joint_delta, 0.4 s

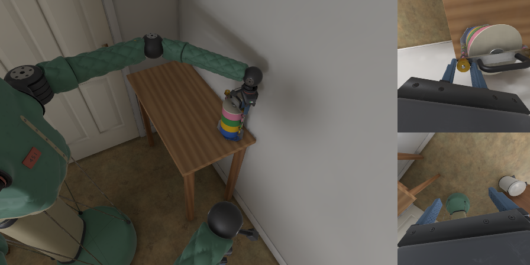R joints 81 55 -75 107 -93 98 -129, 760 -309 325, 0 0 -100, 0 -100 0, 110. L joints 87 39 -90 69 88 -87 -147, 978 340 252, 0 0 -100, -6 100 0, 33. Torso joints 826. Base. Camera 672 -508 1129, 5 63 -78, 100 -6 2

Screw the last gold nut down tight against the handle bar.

R501500499501501500500500 L531510513522509464512540 B500500500
